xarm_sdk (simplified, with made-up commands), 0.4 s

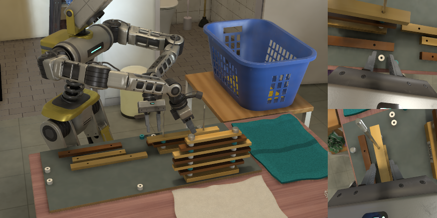R 586 -48 104, 29 28 -91, 70 -72 0, 39. L 423 -62 56, 33 -42 -85, -78 -62 0, 34. Base. Camera 1239 -1577 1112, -40 78 -49, 89 46 1
right.set_servo_cartesian([585.7, -48.5, 103.5, 180.0, -23.9, 44.2])
right.set_gripper_position(301)
left.set_servo_cartesian([422.5, -61.6, 56.0, 179.8, -31.9, -51.6])
left.set_gripper_position(260)
base.move(0.0, 0.0, 0.0)

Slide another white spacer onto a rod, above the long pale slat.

right.set_servo_cartesian([579.4, -96.2, 175.4, 180.0, -25.3, 44.1])
right.set_gripper_position(254)
left.set_servo_cartesian([422.5, -61.7, 56.0, 179.8, -31.9, -51.6])
